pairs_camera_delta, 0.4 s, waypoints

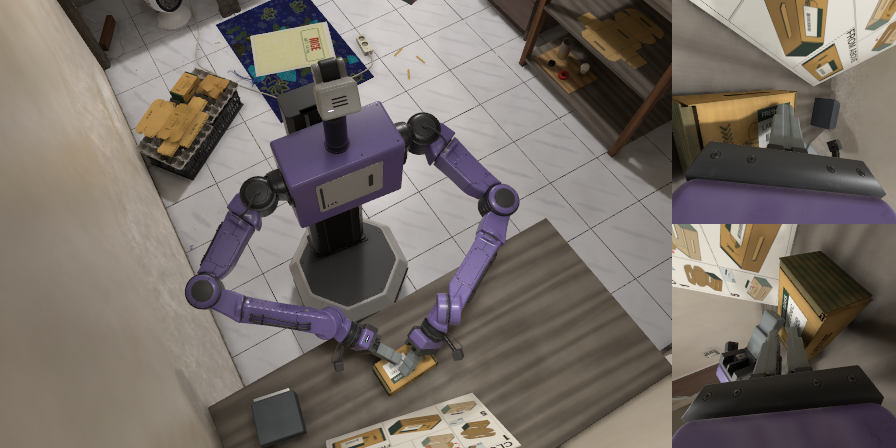R 159 364 1373, 86 49 15, -31 26 91, 14. L 187 391 1359, -49 83 27, -67 -16 -73, 0. Base. Camera 1480, -7 -44 -89

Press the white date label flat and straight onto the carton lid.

R: position x=+17 y=-3 z=+6 rotation rx=+0.1 ry=+0.0 rz=+0.1 | L: position x=+22 y=+0 z=+4 rotation rx=+0.1 ry=+0.0 rz=+0.2 | base forward=+0 left=+0 turn_left=+0.0
